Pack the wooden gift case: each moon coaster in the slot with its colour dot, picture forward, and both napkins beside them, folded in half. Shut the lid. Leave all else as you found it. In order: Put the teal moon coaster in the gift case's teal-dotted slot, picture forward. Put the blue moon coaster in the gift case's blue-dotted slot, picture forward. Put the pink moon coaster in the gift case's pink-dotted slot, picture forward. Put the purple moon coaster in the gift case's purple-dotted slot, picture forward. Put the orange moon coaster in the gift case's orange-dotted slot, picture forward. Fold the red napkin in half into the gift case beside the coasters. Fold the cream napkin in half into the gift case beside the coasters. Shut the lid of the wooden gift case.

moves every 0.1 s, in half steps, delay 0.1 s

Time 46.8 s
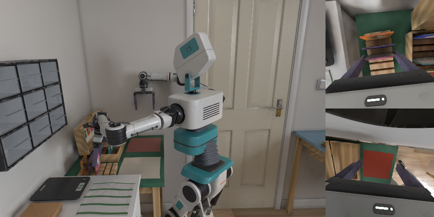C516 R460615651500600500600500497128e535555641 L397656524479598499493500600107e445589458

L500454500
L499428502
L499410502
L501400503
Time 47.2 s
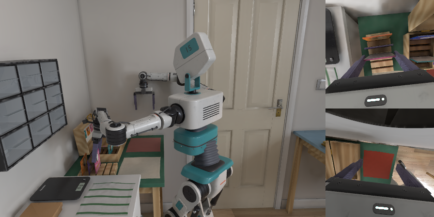C516 R460615651500600500600500497128e535555641 L397647524479598499493500600108e445588458

L500404509
L494424538
L487446570498502499500e458454561
L483472595499504502500e457446572
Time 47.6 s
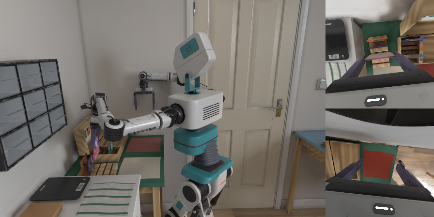C516 R460615651500600500600500497128e535555641 L396628527480598499493500600108e441584463

L483490604501504503500
L484500606502504501500
L483502608500506500500
L483502608500506500500
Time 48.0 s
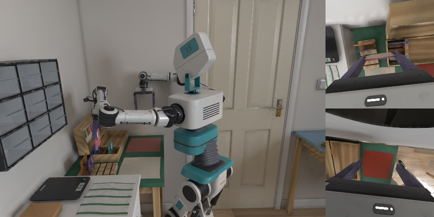C516 R460615651500600500600500497128e535555641 L393624549480598499496500600108e432574481

L483508604502504501500
L487530579504504502500
L491552549e492506538
L495564522
